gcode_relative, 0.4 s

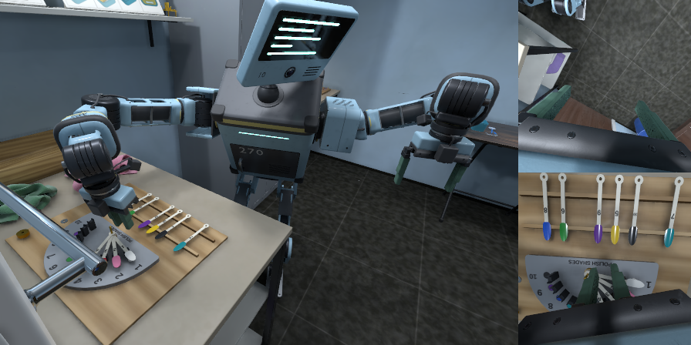R 557 -293 82, -20 2 -98, 12 99 0, 22. L 392 436 231, 0 0 -100, 0 100 0, 110. Base. Camera 1006 107 548, -86 -12 -50, -17 98 7

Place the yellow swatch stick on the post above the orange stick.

T1 G91 G1 X-73.7 Y42.7 Z-18.3 A0.0 B0.3 C-12.5 S21.8
